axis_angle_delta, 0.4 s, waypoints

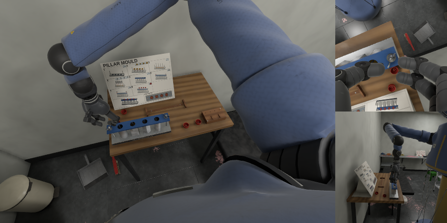R 590 105 171, 0 1 -100, 54 84 1, 20, tips 0 -22 158, 15 21 160, -15 20 160. Head -22 53. Camera 125 -30 783, 55 -23 -81, -38 -92 0

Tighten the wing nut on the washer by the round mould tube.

position: 0.1 -0.1 0.5; rotation: 0.00 -0.01 1.00 35.5; gripper: 2.0; thumb: 0.0 0.0 0.0; index: 0.0 0.0 0.0; middle: 0.0 0.0 0.1
